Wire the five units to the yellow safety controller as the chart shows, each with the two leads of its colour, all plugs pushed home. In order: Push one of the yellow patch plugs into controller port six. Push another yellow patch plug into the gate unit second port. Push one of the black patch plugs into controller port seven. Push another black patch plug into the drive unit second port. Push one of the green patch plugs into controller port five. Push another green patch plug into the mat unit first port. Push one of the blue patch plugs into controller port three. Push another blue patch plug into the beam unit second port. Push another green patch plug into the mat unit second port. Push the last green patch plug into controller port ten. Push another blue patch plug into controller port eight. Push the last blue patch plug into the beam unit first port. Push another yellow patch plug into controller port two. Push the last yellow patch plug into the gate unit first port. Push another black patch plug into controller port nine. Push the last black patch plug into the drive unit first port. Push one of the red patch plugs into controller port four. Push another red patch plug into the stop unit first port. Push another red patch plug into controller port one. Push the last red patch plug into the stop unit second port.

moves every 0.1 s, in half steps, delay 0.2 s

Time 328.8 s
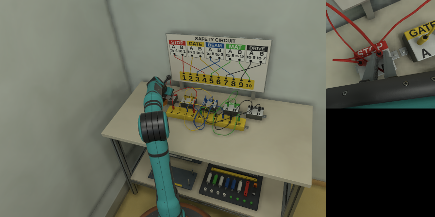C541 R478771599535577554584500445012

R502526499
hold
hold
hold
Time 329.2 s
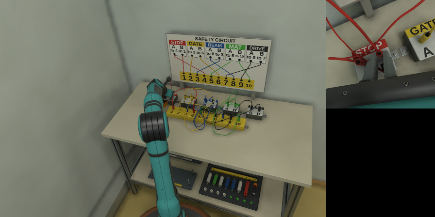C541 R478774599535576555584500445012

hold
R502506499
R502498499497500502510
R502496499497500502507
hold
R499490496
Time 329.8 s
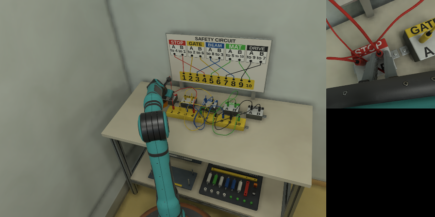C541 R478774599535576554584500445022

hold
R498490494
R497488492
R492476484
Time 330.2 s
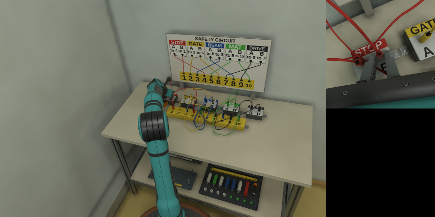C541 R478774599535577554584500445020

R485462474
R480446465
R477434460
R479422464
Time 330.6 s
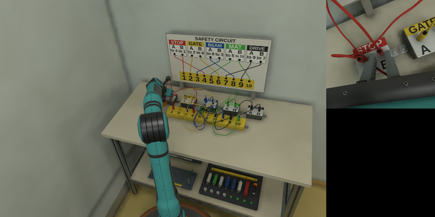C541 R477770597535577554584500445020

R483416470
R491408479
R498404482
R511406473502500499500
